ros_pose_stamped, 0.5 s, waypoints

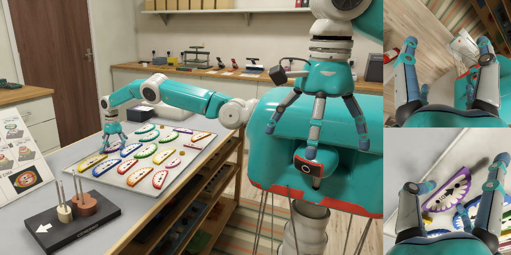R -1 -856 17, 0 -2 -100, -4 100 -2, 57, tips 0 -35 123, 93 0 111, 0 35 123, -92 0 112. L 418 -19 377, 0 0 -100, 0 -100 0, 126, tips 0 73 123, 73 0 123, 0 -73 123, -73 0 123. Base. Camera 895 -16 550, -84 -41 -35, -44 90 1
right_pose: {position: {x: -0.0013, y: -0.8562, z: 0.0174}, orientation: {x: 0.022, y: -1.000, z: 0.009, w: 0.001}}
right_gripper: {position: 0.0573}
right_thumb: {thumb_x: 0.0000, thumb_y: -0.0354, thumb_z: 0.1229}
right_index: {index_x: 0.0932, index_y: 0.0000, index_z: 0.1112}
right_middle: {middle_x: 0.0000, middle_y: 0.0353, middle_z: 0.1225}
right_ring: {ring_x: -0.0920, ring_y: 0.0000, ring_z: 0.1122}
left_pose: {position: {x: 0.4178, y: -0.0190, z: 0.3773}, orientation: {x: 1.000, y: 0.000, z: 0.000, w: 0.002}}
left_gripper: {position: 0.1261}
left_thumb: {thumb_x: 0.0000, thumb_y: 0.0727, thumb_z: 0.1231}
left_index: {index_x: 0.0728, index_y: 0.0000, index_z: 0.1231}
left_middle: {middle_x: 0.0000, middle_y: -0.0728, middle_z: 0.1231}
left_ring: {ring_x: -0.0728, ring_y: 0.0000, ring_z: 0.1231}
base: {forward: 0.0000, left: 0.0000, turn_left: 0.000}

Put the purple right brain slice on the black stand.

right_pose: {position: {x: -0.0010, y: -0.8558, z: 0.0153}, orientation: {x: 0.023, y: -1.000, z: 0.009, w: 0.001}}
right_gripper: {position: 0.0411}
right_thumb: {thumb_x: 0.0000, thumb_y: -0.0237, thumb_z: 0.1200}
right_index: {index_x: 0.0951, index_y: 0.0000, index_z: 0.1093}
right_middle: {middle_x: 0.0000, middle_y: 0.0199, middle_z: 0.1183}
right_ring: {ring_x: -0.0949, ring_y: 0.0000, ring_z: 0.1093}
left_pose: {position: {x: 0.4180, y: -0.0188, z: 0.3773}, orientation: {x: 1.000, y: 0.000, z: 0.000, w: 0.002}}
base: {forward: 0.0001, left: 0.0000, turn_left: 0.000}
